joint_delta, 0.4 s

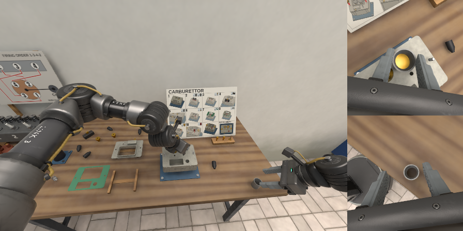R joints 78 77 -91 127 -49 -3 -104, 426 -327 947, 27 47 -84, 86 -51 0, 58. L joints 89 16 -98 116 -65 -36 -32, 527 13 974, 49 -33 -81, -56 -83 0, 38. Torso joints 769. Base. Camera 135 10 1475, 77 9 -63, 12 -99 0

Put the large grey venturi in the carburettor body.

L479501493491516481479462 B500500500
